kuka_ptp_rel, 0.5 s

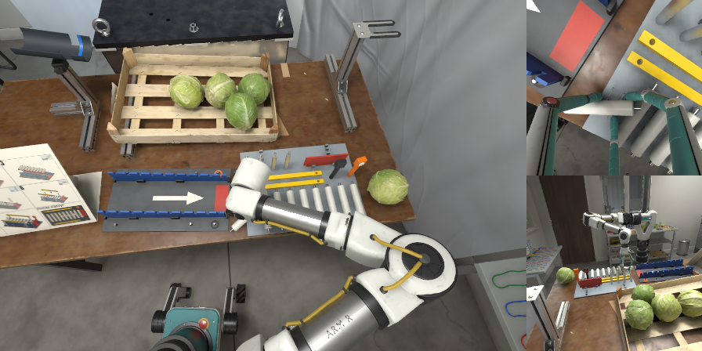R joints 114 61 -121 133 84 -73 152, 477 -249 25, 1 -1 -100, 15 -99 1, 46, tips 0 -30 200, 25 15 200, -25 15 199. Torso joints 253. Base. Camera 227 -263 868, 41 -2 -91, 3 -100 3

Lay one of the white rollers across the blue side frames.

PTP_REL {A1 -0.25, A2 -1.03, A3 -0.56, A4 2.56, A5 -3.84, A6 -1.20, A7 3.29}
